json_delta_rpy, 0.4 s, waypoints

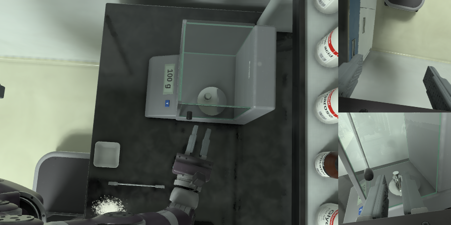R 293 -590 1094, 97 -21 -13, -21 -98 1, 23. L 346 -53 1214, 0 0 -100, 0 100 0, 94. Camera 210 -509 1929, 16 1 -99, 7 -100 0

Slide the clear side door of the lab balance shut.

{"right": {"position": {"x": -7.6, "y": -0.7, "z": -0.1}, "rotation": {"roll": 0.0, "pitch": 0.0, "yaw": 0.1}}, "left": {"position": {"x": 0.3, "y": -0.2, "z": -0.1}}}
